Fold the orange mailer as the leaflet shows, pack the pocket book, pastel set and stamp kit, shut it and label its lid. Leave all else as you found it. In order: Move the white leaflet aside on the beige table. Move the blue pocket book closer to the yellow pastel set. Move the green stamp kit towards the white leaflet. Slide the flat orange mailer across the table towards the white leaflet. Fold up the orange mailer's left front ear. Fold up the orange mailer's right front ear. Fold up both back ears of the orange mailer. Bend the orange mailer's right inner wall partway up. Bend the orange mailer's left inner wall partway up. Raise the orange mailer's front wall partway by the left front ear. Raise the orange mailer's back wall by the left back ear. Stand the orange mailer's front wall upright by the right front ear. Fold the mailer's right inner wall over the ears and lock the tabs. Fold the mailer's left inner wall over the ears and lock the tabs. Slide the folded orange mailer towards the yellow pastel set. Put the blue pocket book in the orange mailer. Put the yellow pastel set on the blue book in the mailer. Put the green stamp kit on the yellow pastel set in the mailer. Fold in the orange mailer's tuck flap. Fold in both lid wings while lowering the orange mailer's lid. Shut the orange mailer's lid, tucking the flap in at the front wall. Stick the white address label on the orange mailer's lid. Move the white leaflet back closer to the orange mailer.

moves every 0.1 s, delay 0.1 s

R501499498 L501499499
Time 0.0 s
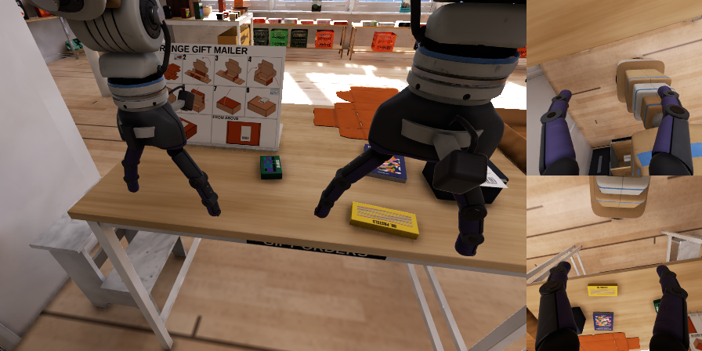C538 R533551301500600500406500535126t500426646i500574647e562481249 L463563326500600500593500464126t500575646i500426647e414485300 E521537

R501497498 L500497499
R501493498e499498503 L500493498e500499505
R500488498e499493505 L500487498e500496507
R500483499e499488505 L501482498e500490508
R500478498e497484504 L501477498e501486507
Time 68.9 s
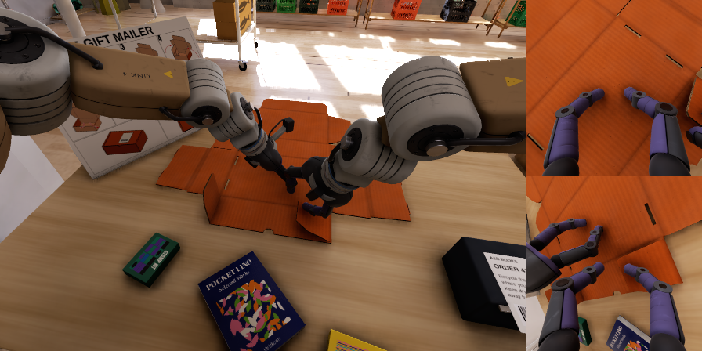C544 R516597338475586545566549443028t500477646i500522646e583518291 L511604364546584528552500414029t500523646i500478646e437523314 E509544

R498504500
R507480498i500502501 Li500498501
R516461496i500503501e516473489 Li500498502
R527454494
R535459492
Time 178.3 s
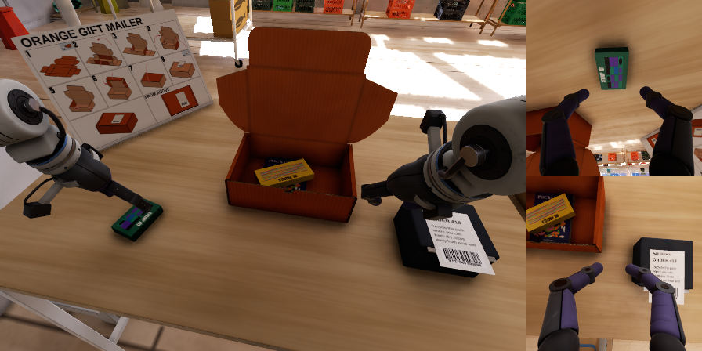C544 R550575318508587549599499484033t500475646i500525646e589489272 L433591333514595529410500543076t500547646i500454647e377515288 E509544

L502497500
hold
hold
hold
L501511498t500498500i500503500
L502523497t500493500i500510499
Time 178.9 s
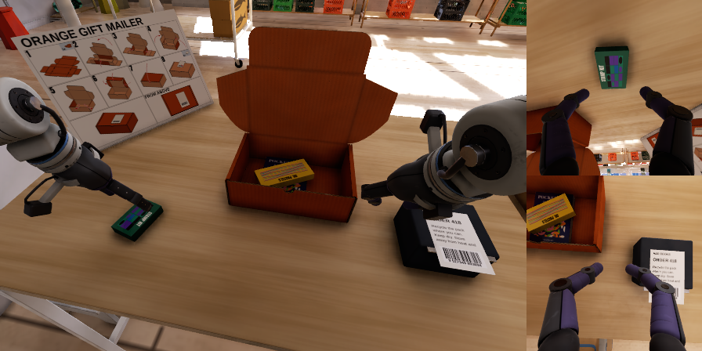C544 R550575318508587549599499484033t500475646i500525646e589489272 L433590334514595529410500543076t500547646i500454647e377514289 E509544

L502527497t500498500i500503500
L501523498t500491500i500513499
L501518498t500501500i500498500
L501513498t500501500i500497500
L501507498
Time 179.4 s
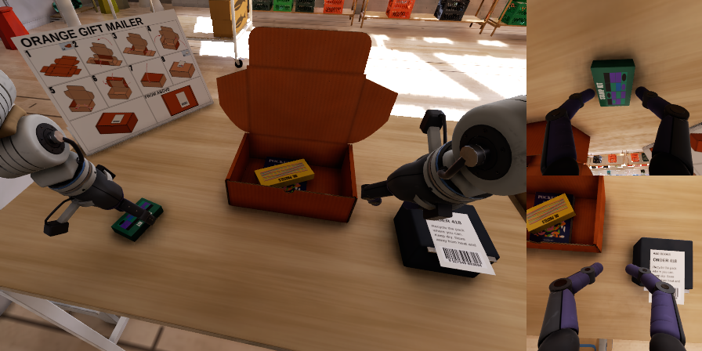C544 R550575318508587549599499484033t500475646i500525646e589489272 L433603333514595529410500543061t500541646i500463646e377521292 E509544

hold
hold
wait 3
L501498500
L502498500
hold
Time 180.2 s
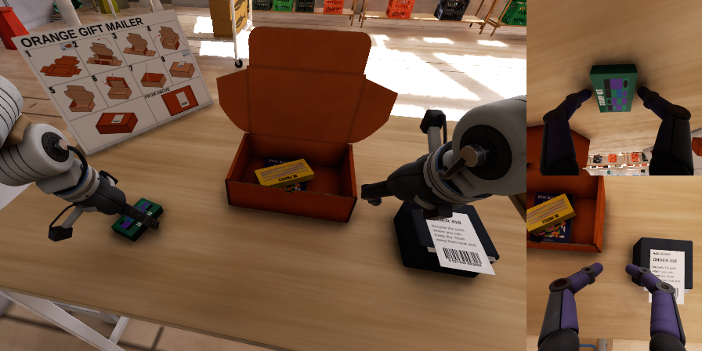C544 R550575318508587549599499484033t500475646i500525646e589489272 L433605333514595529410500543069t500543646i500458646e377521292 E509544

hold
hold
Lt500495500i500505500
hold
Lt500495500i500505500
Lt500495500i500505500
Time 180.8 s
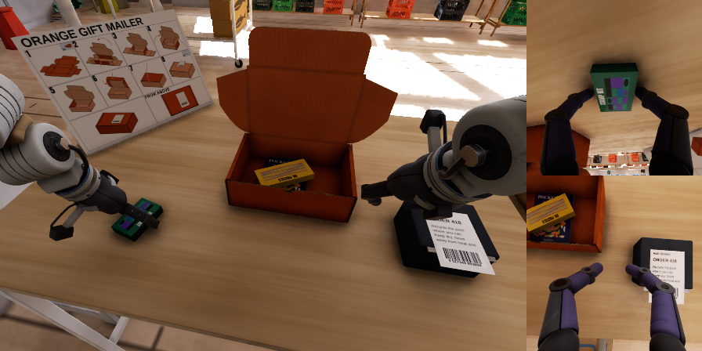C544 R550575318508587549599499484033t500475646i500525646e589489272 L434605333514595529410500543061t500539646i500461646e378521292 E509544

Lt500495500i500505500
Lt500495500i500505500
Lt500495500i500505500
Lt500498500i500503500
Lt500494499i500509499
Lt500490498i500516497
Lt500489497i500518496
Lt500487497i500518496
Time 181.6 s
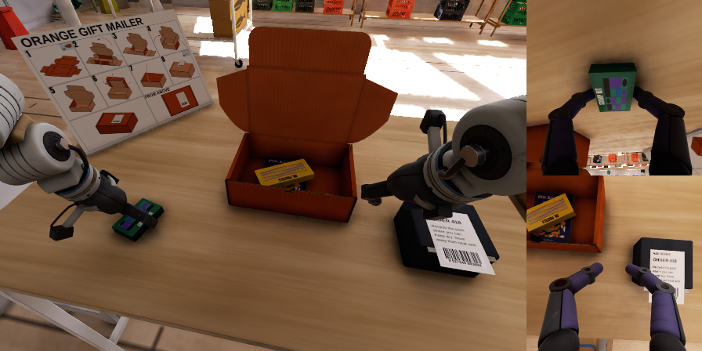C544 R550575318508587549599499484033t500475646i500525646e589489272 L434605333514595529410500543050t500533646i500467647e378521292 E509544

L500494499
L500486499i500518496
L501475498
L501465498e502481494
L501468499
L501482499
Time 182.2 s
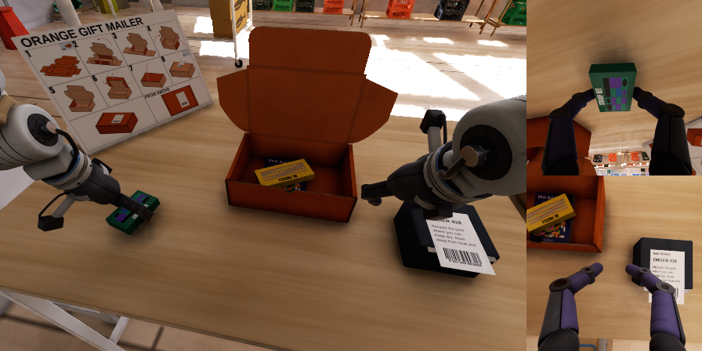C544 R550575318508587549599499484033t500475646i500525646e589489272 L433596333514594529410500543049t500533646i500467647e377517290 E509544

hold
hold
hold
hold
L518486506497510501500
L534475512493519502500
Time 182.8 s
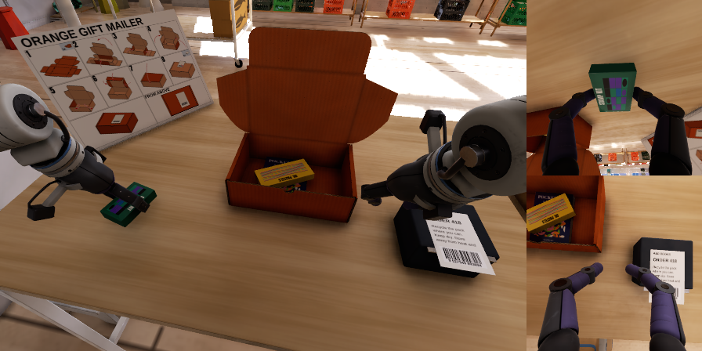C544 R550575318508587549599499484033t500475646i500525646e589489272 L433592333514595529410500543049t500533646i500467647e377515289 E509544

L545470515492522501500
L546472514494520499500
L545475513496516497500
L545478513497513496500
L548480514498511496500e542489515
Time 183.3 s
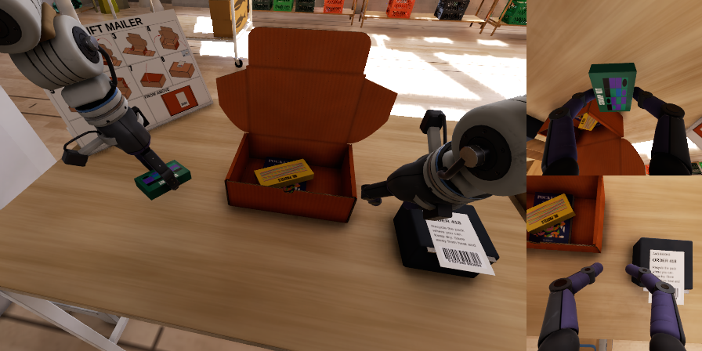C544 R550575318508587549599499484033t500475646i500525646e589489272 L453580340521597513428506569049t500533646i500467647e395506299 E509544

L548484514499509497500e544491513
L549487515501508499500e549492511
L550490516503508500500
L550494518505509502500
L548499520506509502500
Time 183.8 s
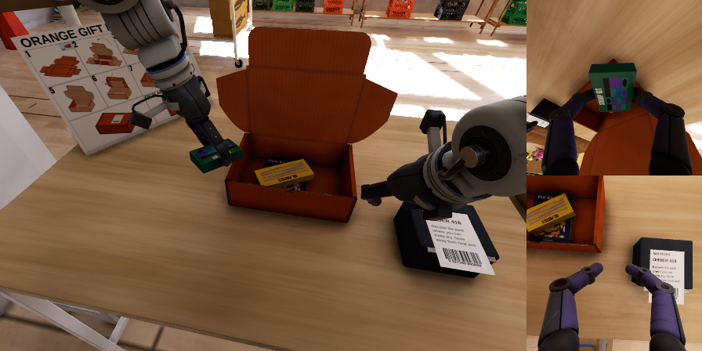C544 R550575318508586549599499484033t500475646i500525646e589489272 L479572348526596507441510580049t500533646i500467647e419501305 E509544

L547504522506509501500
L545510522506508500500
L544515520506508498500
L541517517505507496500
L525511510504504497500
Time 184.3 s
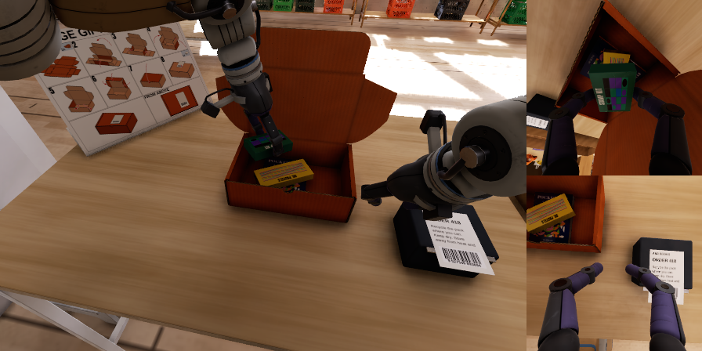C544 R550575318508587549599500484033t500475646i500525646e588489272 L503576359526596511455502589049t500533646i500467647e449507306 E509544

hold
hold
L497499499501500499500
hold
hold
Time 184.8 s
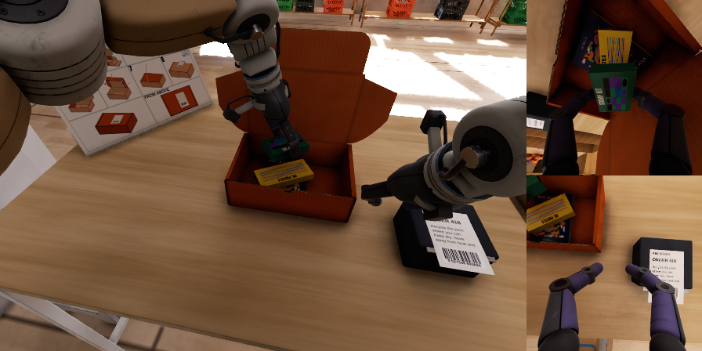C544 R550575318508586550599500484033t500475646i500525646e588489272 L510579362529595514459500591049t500533646i500467647e454511306 E509544

hold
hold
L498499498
L497500497
L497500497
hold
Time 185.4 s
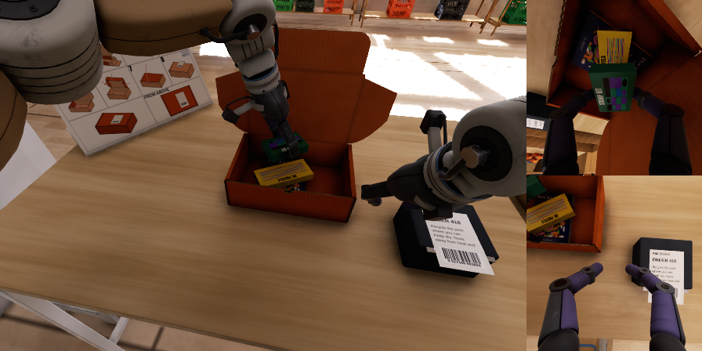C544 R550575318508587549599500484033t500475646i500525646e588489272 L509580362530595514459500591049t500533646i500467647e453511306 E509544

hold
L498501498
L498512498
L498525497
L498531497
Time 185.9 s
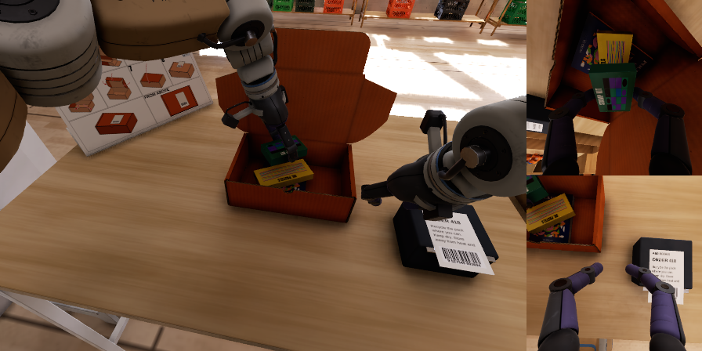C544 R550575318508586550599500484033t500475646i500525646e588489272 L509583362530595514459500591049t500533646i500467647e452512307 E509544

L499531498
L499524498500500500500
L499516498
L499506498
hold
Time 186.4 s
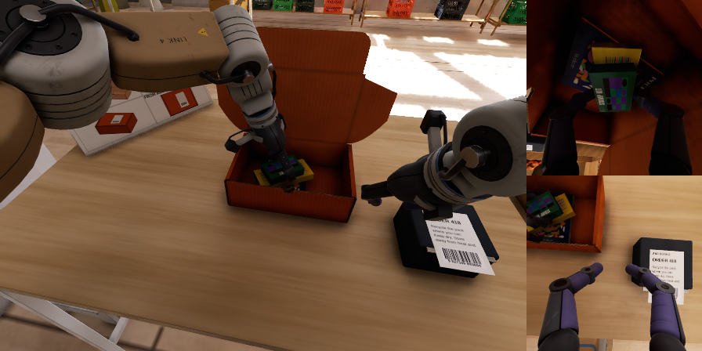C544 R550575318508587549599500484033t500475646i500525646e588489272 L509596361529595513459500591049t500533646i500467647e451519310 E509544

hold
L499500499
hold
Lt500491498i500514497
Lt500497499i500505499
Lt500501500i500499500
Lt500503500i500497500
Lt500505500i500495500
Lt500509500i500492500
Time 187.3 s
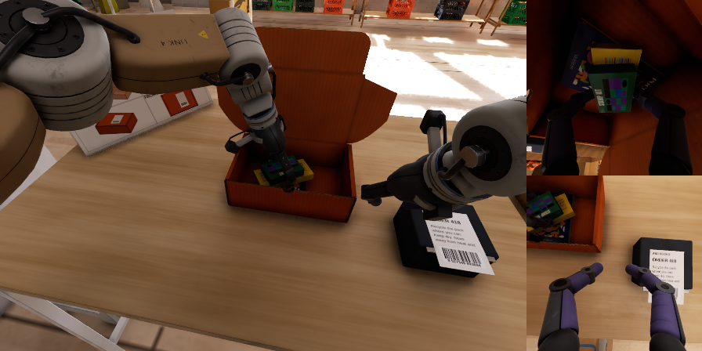C544 R550575318508587549599500484033t500475646i500525646e588489272 L509596361529595513459500591054t500535646i500464647e451520310 E509544

hold
Lt500504500i500496500
L499496498
L499487498
L499474497
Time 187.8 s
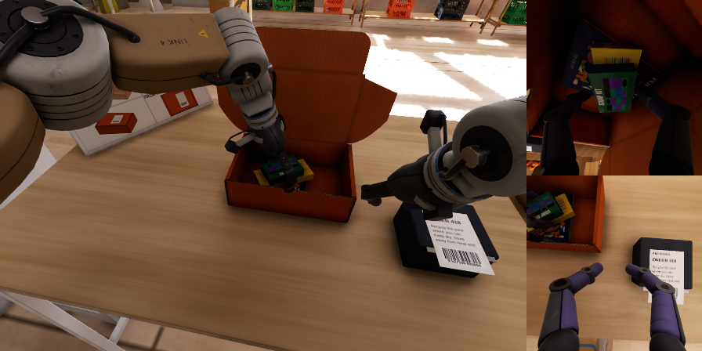C544 R550575318508587549599500484033t500475646i500525646e588489272 L509596361529595514459500591068t500543646i500458647e451519310 E509544

L498461493
L497455490
L498468492
L499488495
L499498498
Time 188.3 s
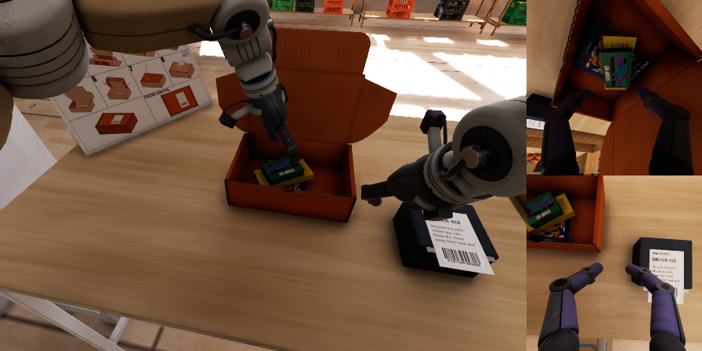C544 R550575318508586550599500484033t500475646i500525646e588489272 L509580359529595514459500591068t500543646i500458647e450510307 E509544

hold
hold
L499499498
R501493503499505506500 L491491497499501498500t500488500i500512500
R504485512497514518500 L476477495497504494500
R505478519496520528500 L466464494497506490500t500488500i500512500
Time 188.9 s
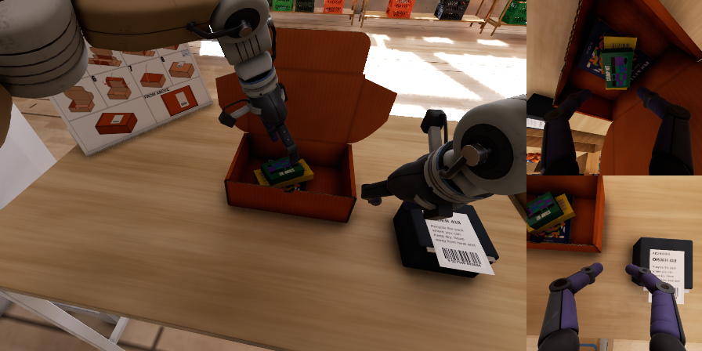C544 R550574319507587549598502482033t500475646i500525646e590489271 L508579359530594513459501591065t500541646i500459647e448509307 E509544

R504475522496520532500 L466460493498506489500t500499500i500502500e449482497
R502474523497519534500 L472461494501506490500t500495499i500508498
R499474523499518535500 L478464496503505490500t500496500i500505500
R499474525499518535500 L482468500506504489500
R500474525499518534500 L485472504507504487500i500503500
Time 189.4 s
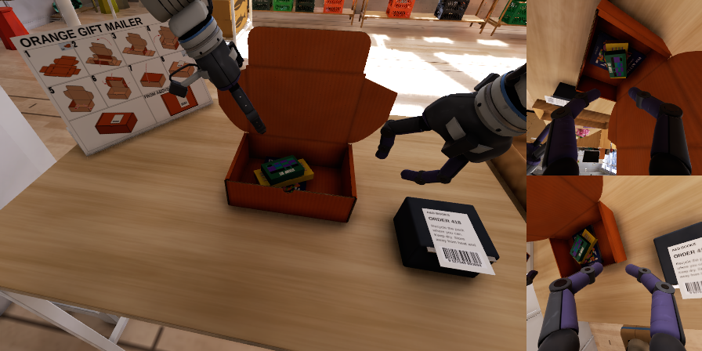C544 R551563330474585546572549450033t500475646i500525646e612499265 L494560357547588509469507595039t500528645i500473646e423501306 E509544

R501473525497519534500e522523492 L486475507509504485500t500492498i500512497
R502475523495519533500 L486479509509504484500t500497499i500505499
R503476523492519533500 L485480510511504482500t500500501i500498501
R505479522489518533500 L485481512512503480500i500494502
R505480524488517533500 L485481513512501479500t500503501
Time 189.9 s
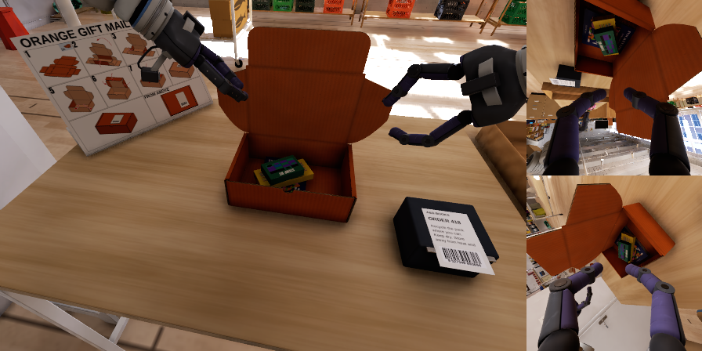C544 R551550343446564554513570430033t500475646i500525646e623510261 L487548361569570518477498597027t500523645i500480645e403506303 E509544

R505481526487517533500 L484481515512500478500
R503482530487516533500 L485482519512498479500
R501484534488515534500 L489485525511496481500
R501487539490515534500 L496490534509493483500
R504492543491516534500 L503498542506491485500
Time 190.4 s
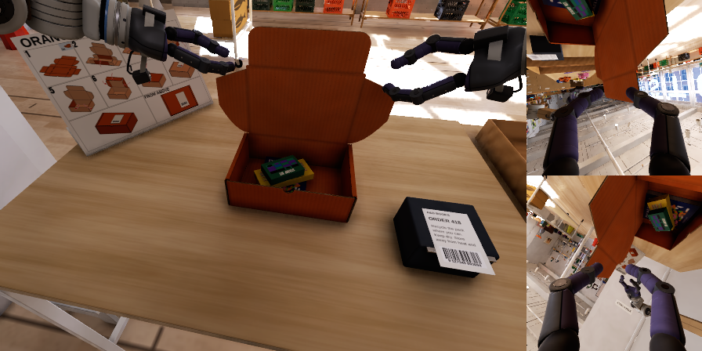C544 R553540359431541560456542421033t500475646i500525646e624521265 L481538371588537531472487595034t500526646i500475647e388520301 E509544

R504497535494514527500 L506502536504492490500
R502499517498507514500 L504502518502495495500
hold
hold
hold
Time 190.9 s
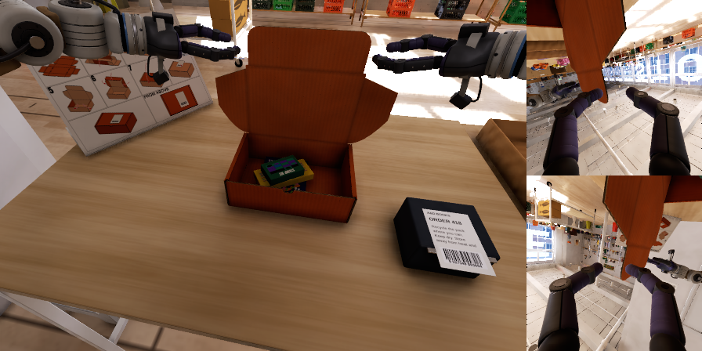C544 R554538372431521569432514428033t500475646i500525646e622531270 L482538385589521541461486591034t500526646i500475647e391528304 E509544

L501499499
hold
L502498499
R499499499 L503498499
hold
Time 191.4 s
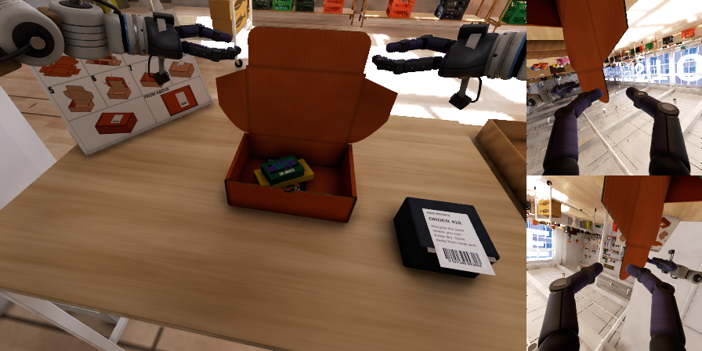C544 R554538372431521569432514428033t500475646i500525646e622531270 L482538385589521542461486591034t500526646i500475647e391528304 E509544

hold
hold
R493498499t500504500i500496500 L507499497t500495500i500505500
R486498501 L514499496
R482499502e491496509 L518498496t500495500i500505500
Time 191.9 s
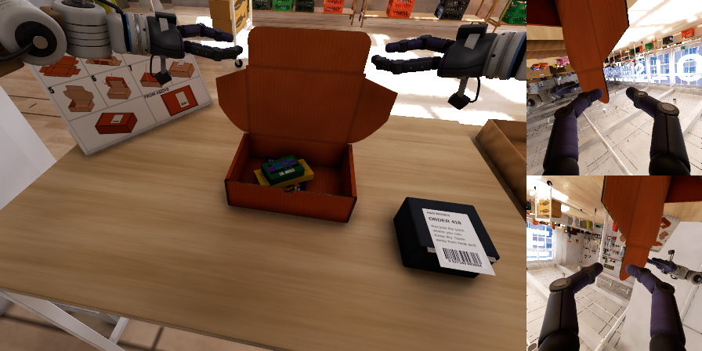C544 R553538373431521569432514428032t500475646i500524646e621531271 L484538385588521542461486591033t500525646i500476647e392528305 E509544

R482499502t500504500i500496500 L517498496t500495500i500505500e512497506
R482498502t500504501i500496501 L518498495t500495500i500505500e510497505
R483497501 L516497495t500495500i500505500e510498505
R489499500t500504500i500496500 L511500496t500495500i500505500e508500504
R495498499t500506500i500494500 Lt500495500i500505500
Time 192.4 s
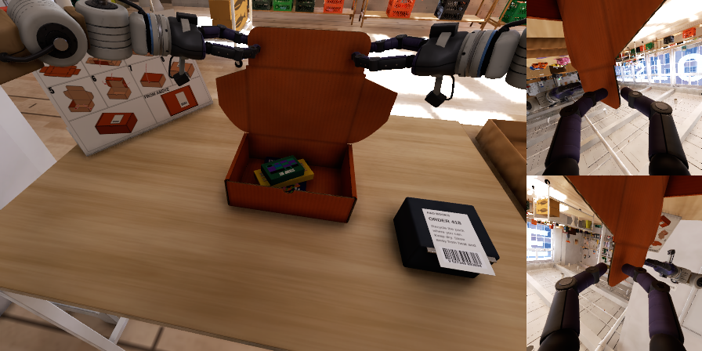C544 R544538375431521569432515428020t500482646i500518647e617529275 L493538383589521542461486591017t500517646i500483647e396527307 E509544

Rt500506500i500494500 Lt500495500i500505500
Rt500505500i500495500 Lt500495500i500505500
Rt500506500i500494500 L500498498t500495500i500505500
R500499498501500499500t500506500i500499500 L500498498502501501500t500499499i500502499
R500499496509498491500t500505500 L500499496511503505500t500494497i500509496
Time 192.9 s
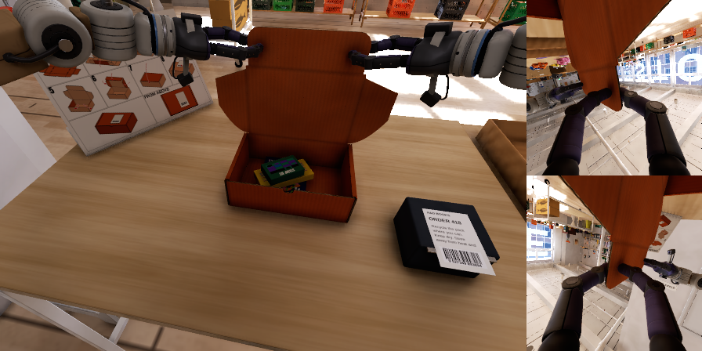C544 R542538375431521569432514428007t500490646i500513647e617529275 L494538383588521542461486591006t500511647i500489647e397526307 E509544

R500499494517495483500t500505497i500490496 L500499493522505510500t500488494i500517491
R499500493523493478500t500509494i500481491 L499499492529506513500t500485493i500522489
R498500492524493476500t500513492i500474487 L498499492531507515500
R499500491524493476500 L498500491532507515500t500486493
R499501489525493475500 L498501490532507515500
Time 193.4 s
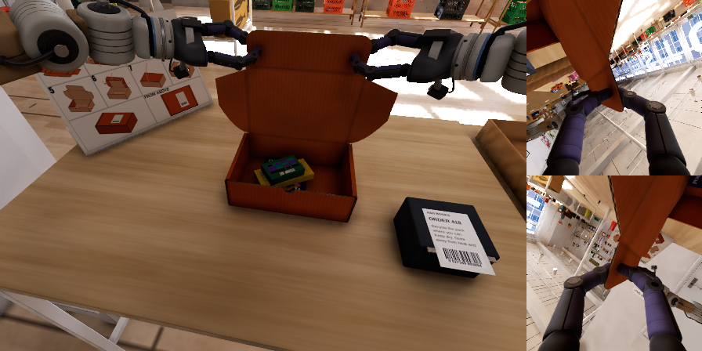C544 R542538372431521569448552432002t500493645i500511646e618527273 L494538381589521541475448582002t500509645i500490646e395524306 E509544

R499503488525493475500i500477489 L497503488532507514500
R498505486526493475500i500478489 L497505486533507515500
R498508486525493476500 L497508486532506515500
R498511487526493475500 L498510488532507515500
R499513490525493475500 L498513490532507515500e498497498
